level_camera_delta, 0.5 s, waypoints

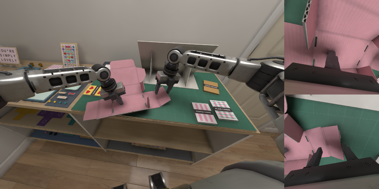R 116 373 399, -14 99 -2, 97 14 21, 62. L -120 411 350, 24 97 6, 95 -24 21, 0. Base. Head -14 45. Camera 435, 0 70 71, 100 0 0

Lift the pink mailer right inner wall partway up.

R510501504493499529498 L500515500500500499500 B500500500 E501500
